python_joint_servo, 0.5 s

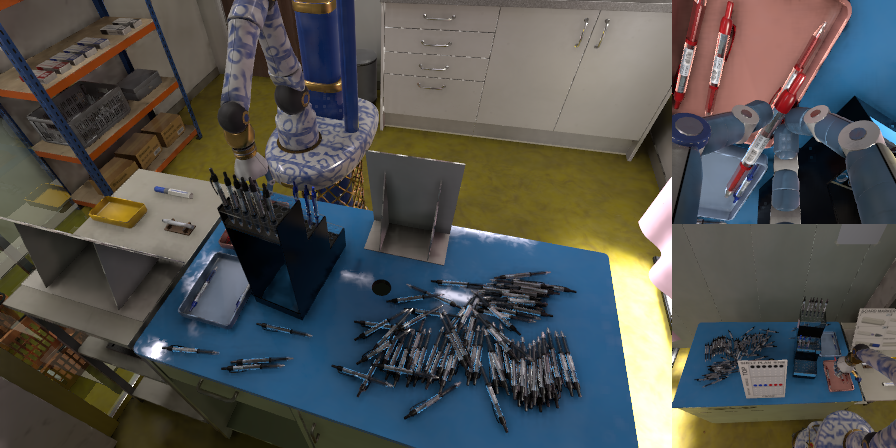R joints 4 8 13 124 5 45 -86, 417 77 114, 5 10 -99, -4 99 10, 7, tips 0 -18 147, 7 6 147, -6 5 147. Torso joints 464. Base. Camera 1039 642 858, -60 -33 -73, -41 91 -7
arm.servo_j([0.065, 0.144, 0.230, 2.161, 0.080, 0.778, -1.500])
arm.gripper.move(0.007)
arm.move_thumb(0.000, -0.018, 0.147)
arm.move_index(0.007, 0.006, 0.147)
arm.move_middle(-0.006, 0.005, 0.147)
torso.move(0.464)
base.move(0.000, 0.000, 0.000)

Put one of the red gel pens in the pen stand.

arm.servo_j([0.237, 0.053, 0.152, 1.998, 0.585, 1.105, -1.560])
arm.gripper.move(0.000)
arm.move_thumb(0.000, -0.011, 0.144)
arm.move_index(0.001, 0.000, 0.142)
arm.move_middle(0.001, -0.001, 0.142)
